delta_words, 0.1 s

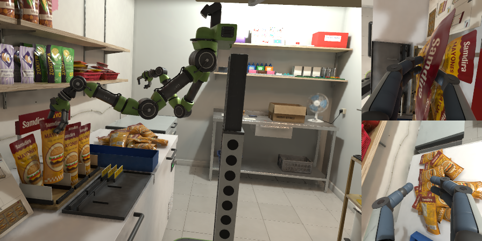R -300 123 2301, -41 63 66, 89 42 15, 34, tips 0 -26 146, 12 25 146, -12 25 146. L -548 293 1261, -3 93 -37, -99 2 12, 0, tips 0 8 146, 12 -5 148, -12 -6 147. Base. Camera 1477, 1 17 99, 100 -6 0

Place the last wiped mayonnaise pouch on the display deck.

R right 1 away 1 tipaway 0 close 1t500499499i500500500m500500500 L left 18 down 27 away 4 tipleft 1t500478487i500519491m500516492 B500500500
